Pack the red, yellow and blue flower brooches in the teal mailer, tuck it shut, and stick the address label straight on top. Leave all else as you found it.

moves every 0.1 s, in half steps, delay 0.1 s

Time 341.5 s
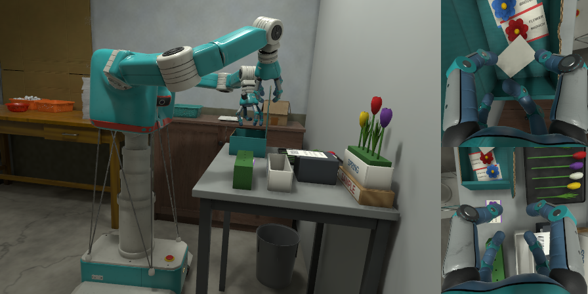C512 R542503488517586548560529426044t500471623i529500623m500528623r471500623e476490432 L535534554509598481411499454075t500537623i533500624m500448624r489500617e507493632

R501502516 L487440519499490503500t500495500i497500500m500511500e500482513
R500504519499500498500 L492434528497488503500t500495500i498500500m500511500e499476522
R500504519 L501430540495484504500m500512500e496470537
R501504521 L506428549493482504500m500512500
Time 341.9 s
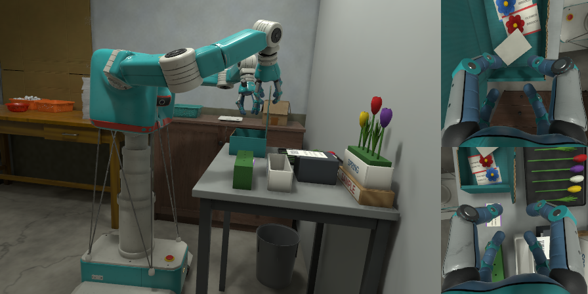C512 R543505492518586547560528426044t500471623i529500623m500528623r471500623e477491433 L534521560509597479416496446056t500530623i530500623m500461624r472500623e506488637

R501504523 L513432557489486506500t500498499i497500499m500502499r502500499
R501504523 L522438560487488504500t500494498i492500497m500505498r507500498
R501506521 L535454560482492504500t500501500i501500500m500505500r499500501
R500506519 L546468554480496504500t500502501r497500501
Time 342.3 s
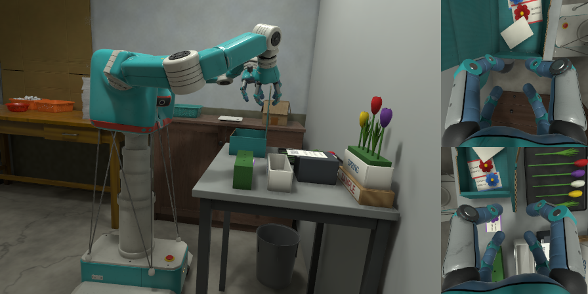C512 R543507496518586547560528426044t500471623i529500623m500528623r471500623e479492436 L539508572508595470421487439045t500526622i525500622m500468622r475500622e504484648

R501504516 L552484542480498503500i504500501r496500501
R501502515 L554496528480500503500
R500502513499502498500 L550506517482502502500
R500502513 L543512509484502501500
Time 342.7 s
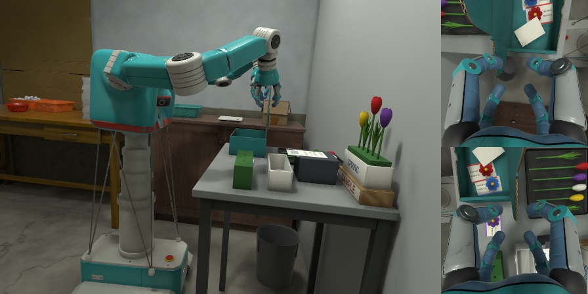C512 R544508500518586547560528425044t500471623i529500623m500528623r471500623e480492437 L551507579505590456422476442045t500529623i529500623m500471623r471500623e503487651

R499500509 L535508505485502501500
R498500507 L525504504490502501500
L511500503494500500500
L503498501
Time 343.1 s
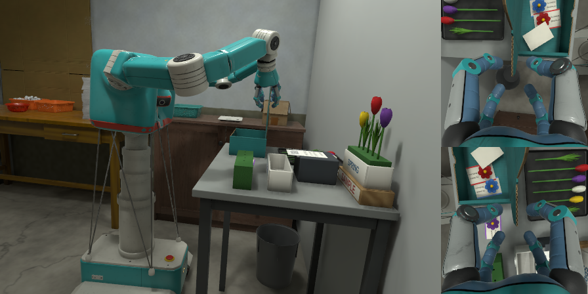C512 R544509501518586547560528425044t500471623i529500623m500528623r471500623e481493438 L557509580504586449422471445045t500529623i529500623m500471623r471500623e503490651

hold
hold
R501508504t500505500i495500500m500496500r505500500 L499506490t500494500i496500500m500506500r505500500
R503520508501502502500 L501514483
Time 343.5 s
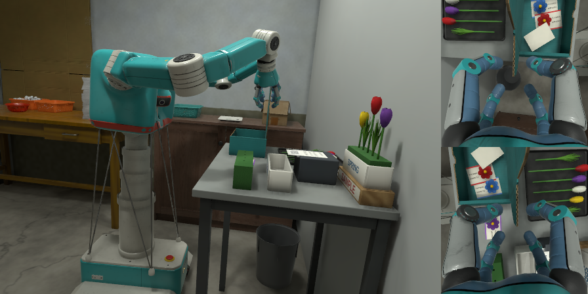C512 R544509502518586547560528425043t500472623i529500623m500528623r472500623e481493438 L557510579504586449422471445043t500528623i528500623m500472624r472500623e503490650

R504524511t500505500m500496500 L500520481501500502500t500494500i496500500m500506500
R504522511t500505500i495500500m500496500r505500500 L499520484t500494500i496500500m500506500r505500500
R503520514t500505500i495500500m500496500r505500500 L499522485t500494500i496500500m500506500r505500500
R503520514t500505500i495500500m500496500 L499520485t500494500i496500500m500506500r505500500
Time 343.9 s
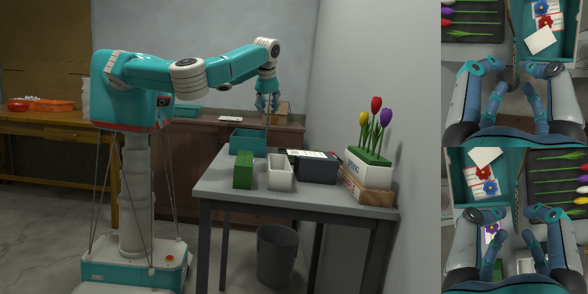C512 R545515504518586547559529425031t500478623i523500623m500523623r478500623e482496439 L557515575504586449422470445028t500520623i523500623m500479624r478500623e504492648

R502518512t500505500i495500500m500496500r505500500 L498520488t500494499i496500500m500506499r505500500
R501516510t500505500i495500500m500496500r505500500 L499516490t500494499i496500500m500506499r505500500
R500508506t500505500i495500500m500496500r505500500 L498508494t500495500i496500500m500506500r505500500
Rt500505500i495500500m500496500r505500500 Lt500496500i495500500m500505500r505500500
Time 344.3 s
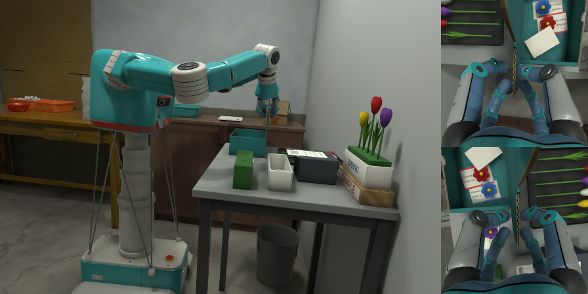C512 R546519506518586547559529424021t500485623i517500623m500519623r483500623e482498440 L557519573503586449422470445014t500513623i519500623m500486623r483500623e504494647

R496498501501506502500t500505500i495500500m500496500r505500500 L496498499501494502500t500496500i495500500m500505500r505500500
R492496503503514503500t500505500i495500500m500496500r505500500 L494496500499486504500t500495500i495500500m500506500r505500500
R491496503504522505500t500505500i494500500m500495500r505500500 L489496499500478506500i495500500m500505500r505500500
R488496502503528508500t500505500i500500499m500495500r505500500 L487496500499472509500t500501500i495500500m500501499r506500500
